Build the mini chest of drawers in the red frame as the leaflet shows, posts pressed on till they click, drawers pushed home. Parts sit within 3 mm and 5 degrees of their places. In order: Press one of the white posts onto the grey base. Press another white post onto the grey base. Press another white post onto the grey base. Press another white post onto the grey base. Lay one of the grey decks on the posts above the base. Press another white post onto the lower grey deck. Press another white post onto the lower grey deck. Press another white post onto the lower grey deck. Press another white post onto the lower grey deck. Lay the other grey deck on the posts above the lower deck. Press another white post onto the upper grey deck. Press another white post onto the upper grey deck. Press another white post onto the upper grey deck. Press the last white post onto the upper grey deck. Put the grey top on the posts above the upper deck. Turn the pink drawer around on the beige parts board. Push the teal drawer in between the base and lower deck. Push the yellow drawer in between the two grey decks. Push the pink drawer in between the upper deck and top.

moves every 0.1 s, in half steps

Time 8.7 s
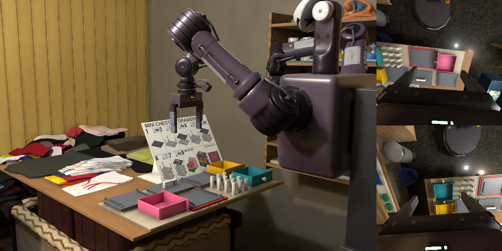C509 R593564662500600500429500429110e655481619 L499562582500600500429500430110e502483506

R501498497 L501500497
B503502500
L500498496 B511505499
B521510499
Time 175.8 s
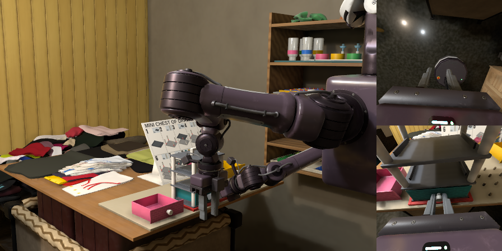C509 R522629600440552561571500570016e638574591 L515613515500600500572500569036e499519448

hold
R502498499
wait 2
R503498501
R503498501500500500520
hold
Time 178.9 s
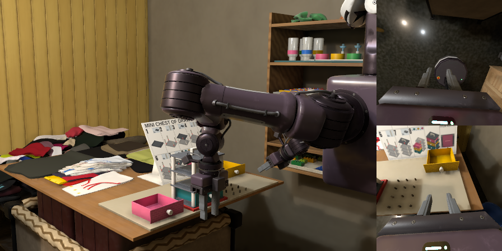C509 R580620664445563555571500570036e685551596 L516613515500600500572500569036e499519448

R436504581
R430502575
R431500572
R443500561
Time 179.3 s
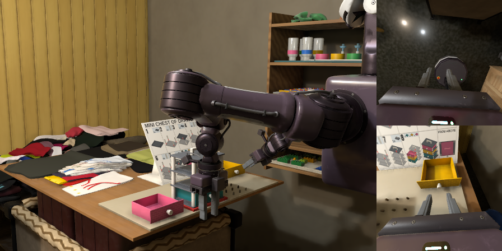C509 R566621683446563555571500570036e664557601 L515613515500600500572500569036e499519448

R458500543
R477500520
R493498504
R501496497
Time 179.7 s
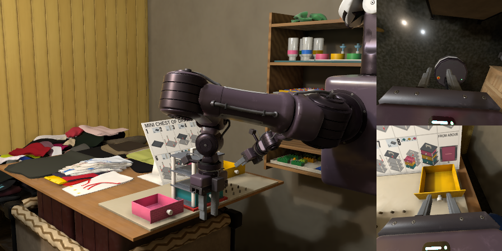C509 R559622689446563555571500570036e653558601 L515613515500600500572500569036e499519448

hold
hold
hold
hold
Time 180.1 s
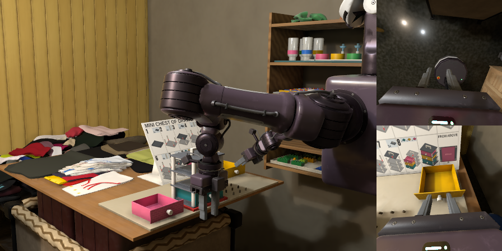C509 R559622689446563556572500570036e653558601 L515613515500600500572500569036e499519448

R500496496
hold
hold
hold
R499514498
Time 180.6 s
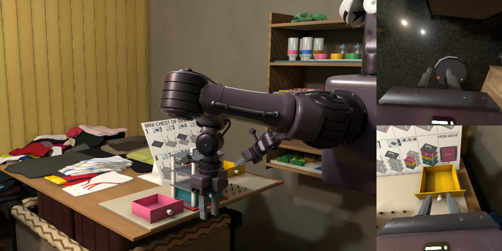C509 R559621689446563556572500570036e653558601 L515613515500600500572500569036e499519448

R498530501500502500500
R497536502
R495534503
R493528504
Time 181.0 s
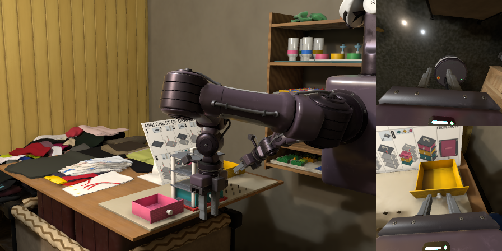C509 R558629690446563556572500569036e647561600 L515613515500600500572500569036e499519448

R492518507
R495508503
hold
hold
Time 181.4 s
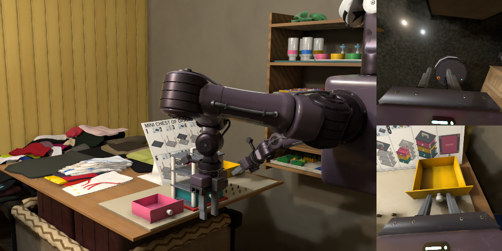C509 R557632691446563556572500569036e642562599 L515613515500600500572500569036e499519448

R502496496500500500464
hold
hold
hold
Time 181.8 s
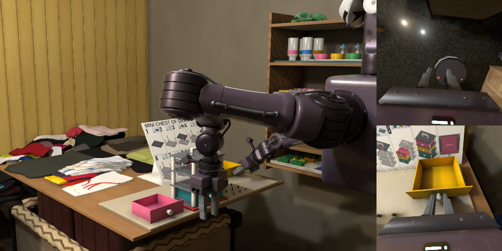C509 R557632691446563556572500569017e642562599 L515613515500600500572500569036e499519448

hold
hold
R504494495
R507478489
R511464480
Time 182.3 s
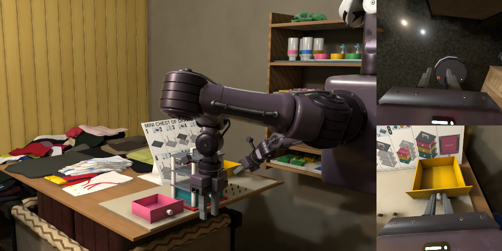C509 R557630691446563556572500569016e645561599 L515614515500600500572500569036e499519448

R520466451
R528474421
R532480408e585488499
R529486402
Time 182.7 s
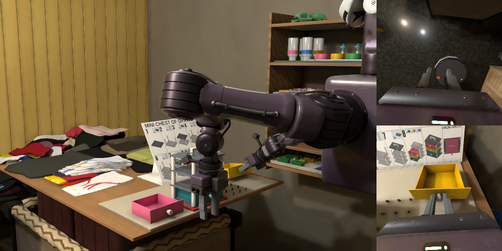C509 R563624676446563556572500569018e664559600 L516613515500600500572500569036e499519448

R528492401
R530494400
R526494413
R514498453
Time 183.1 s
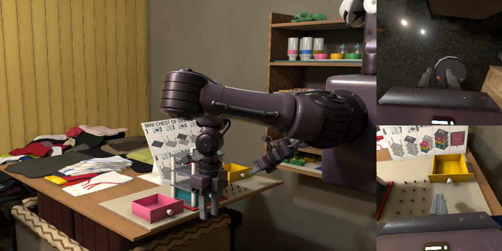C509 R569623655446563556572500569000e678556597 L515613515500600500572500569036e499519448

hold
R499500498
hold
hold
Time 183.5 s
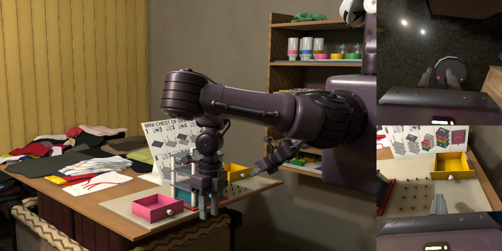C509 R569623654446563556572500569000e679556597 L515614516500600500572500569036e499519448

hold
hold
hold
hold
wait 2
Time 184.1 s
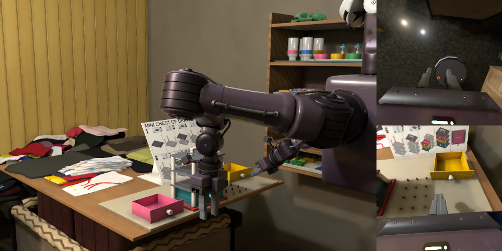C509 R569623654446563556572500569000e679556597 L515613515500600500572500569036e499519448

hold
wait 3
R497496518500502500536
R494494541500504500500
R488494563500508500500
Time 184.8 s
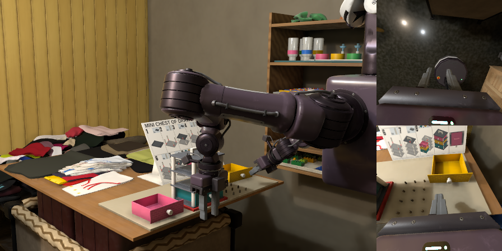C509 R568622658447563557573500568000e677556598 L516613515500600500572500569036e499519448

R486494575500508500500
R489492564500508500500
R495492542
R499494522
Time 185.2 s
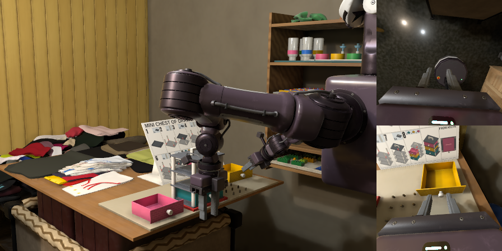C509 R566622673450563559577500564036e668558600 L515614516500600500572500569036e499519448

hold
hold
R502498496502502499500
R501498497
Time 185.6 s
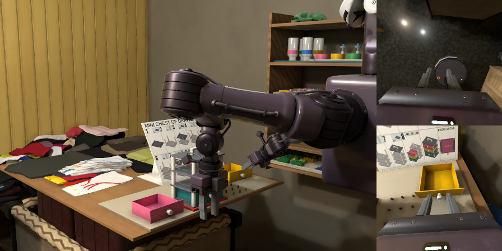C509 R566621673451563560577500564036e668558600 L516613515500600500572500569036e499519448

hold
R499500498
R498514501
R497528506
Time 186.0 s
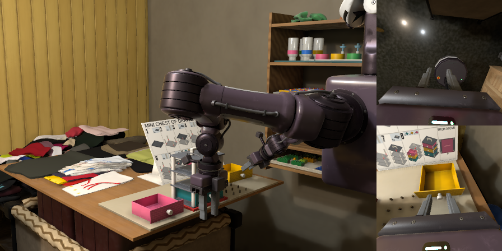C509 R565623674451563560577499564036e667558600 L515613515500600500572500569036e499519448

R493534508
R492534509
R490526510
R492518509
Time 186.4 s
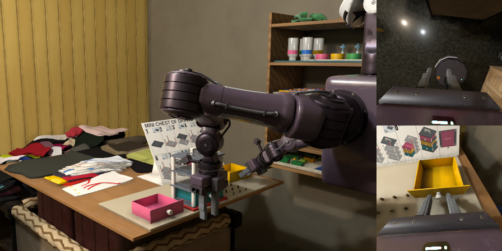C509 R563631676451563560577500564036e662562599 L515613515500600500572500569036e499519448

R496508505501500502500
hold
hold
R502498499500500500464
